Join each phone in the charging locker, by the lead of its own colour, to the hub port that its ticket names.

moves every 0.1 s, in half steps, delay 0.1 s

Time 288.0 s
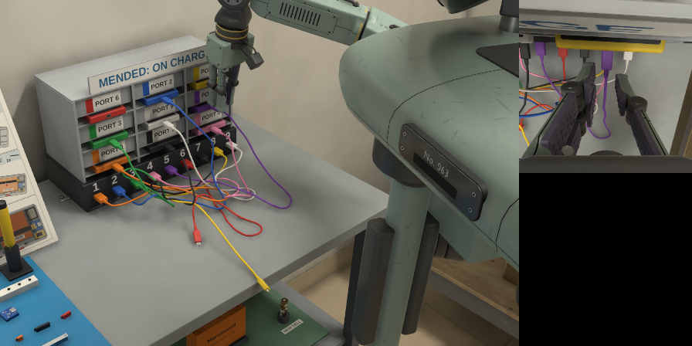C531 R486637557488598516570497572024e577600524

R535466417509440489500e543482484
R525492412499426488500e532508495
R517516414489420489500e519530507
R511532419485416489500e507544513
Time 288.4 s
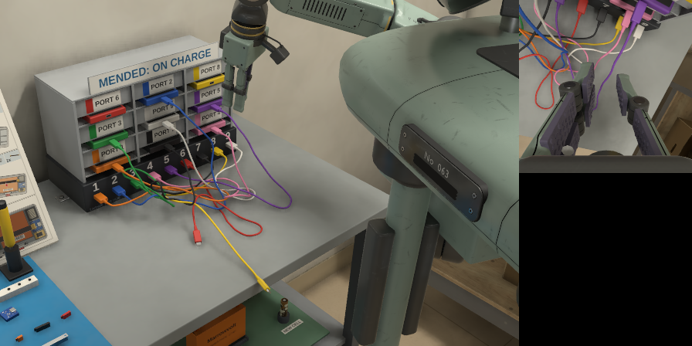C531 R493630540488598518538488592024e587597521

R508536425485414491500e501544514
R506536429487414493500e504522506
R506538429491412493500e500520506
R506538431494414495500e496518506
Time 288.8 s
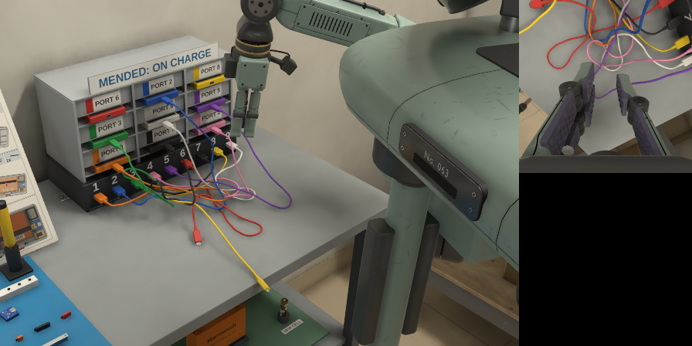C531 R495638523489599501475496597024e588604523

R506540431496412496500e496512504
R506536431500412496500e488510505
R506534427502412498500e479524510
R506530425504414498500e482504505
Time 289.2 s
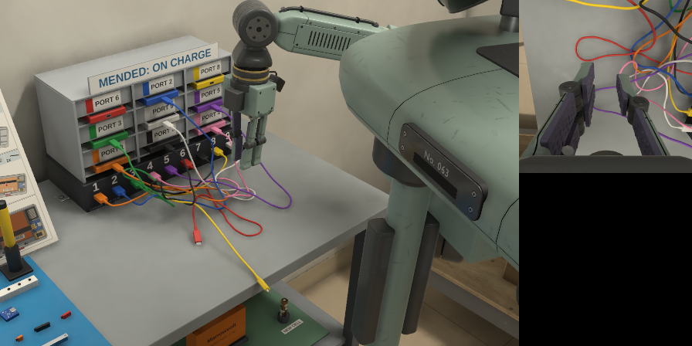C531 R497646509495600494421499562024e587607524

R508530421504412498500e480494504
R509530419504414500500e472506506
R509534419502418500500e465524511
R509542417502422500500e457532514
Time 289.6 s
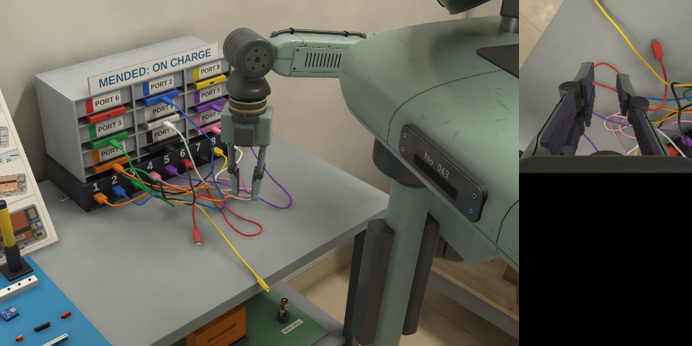C531 R499653492500600496400500502024e582609525

R509550419504428502500e455534512
R506550431502446502500e461528509
R506544449500466500500
R503530468500484500500
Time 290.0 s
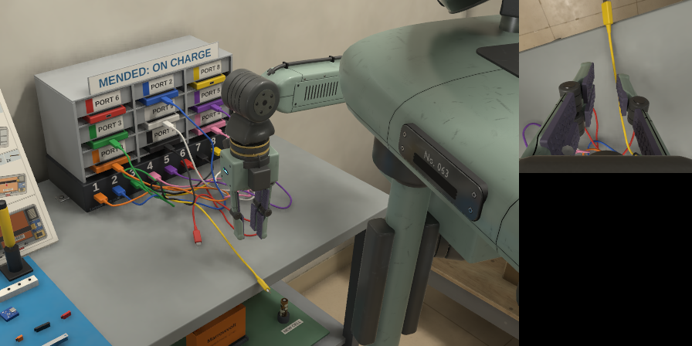C531 R500663475501600499412500452024e573615528

R502518480
R501506492498500500500
hold
hold
